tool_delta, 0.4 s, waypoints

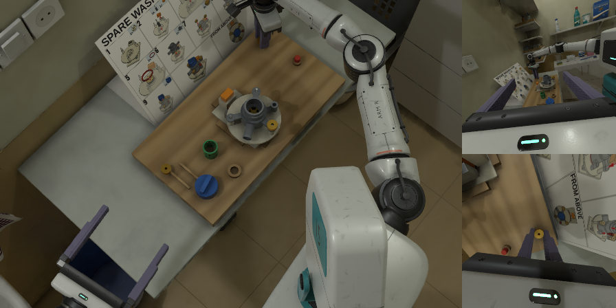R 49 1439 877, 0 100 1, -34 -1 94, 24. L -216 1165 287, 52 7 85, 84 9 -53, 128. Camera 1493, -2 93 36, 100 2 0

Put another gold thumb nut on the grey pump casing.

R533457454500500451476 L500500500500500500500
